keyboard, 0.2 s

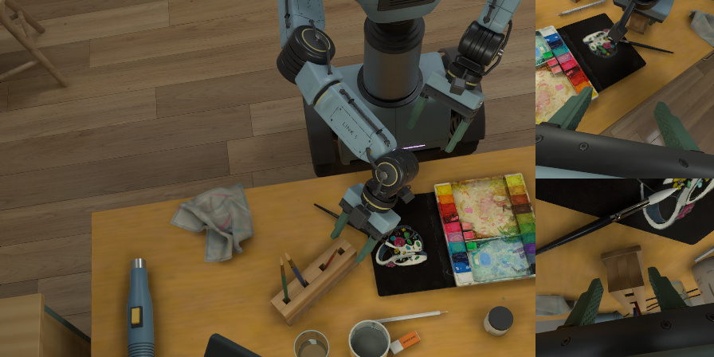R 21 1363 528, -45 80 -40, 67 0 -75, 62. L 201 1286 734, -45 71 -55, -77 0 63, 84. Camera 1418, -10 89 45, 99 11 0

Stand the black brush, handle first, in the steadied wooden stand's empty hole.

R> d8 r15 w10 k1 e3 l1
